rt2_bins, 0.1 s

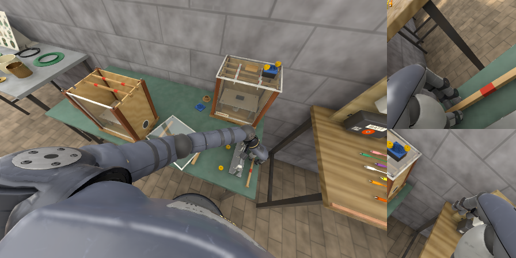R 496 -355 1274, 0 0 -100, 100 0 0, 96, tips 15 -12 123, 21 106 124, 4 106 125, -13 107 122, -28 104 102. L 462 -195 735, 0 -3 -100, 8 100 -3, 5, tips 15 -35 125, 24 -54 126, 6 -55 125, -10 -42 56, -22 -42 51. Base. Head 21 56. Camera 116 25 1418, 52 20 -83, 36 -93 0

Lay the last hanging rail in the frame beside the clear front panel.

0 128 128 128 128 128 128 0 128 128 128 128 128 128 128 128 128 128 128 128 128 128 128 128 128 128 128 128 128 255 128 128 128 128 128 128 128 128 128 128 128 128 128 128 128 128 128 128 128 128
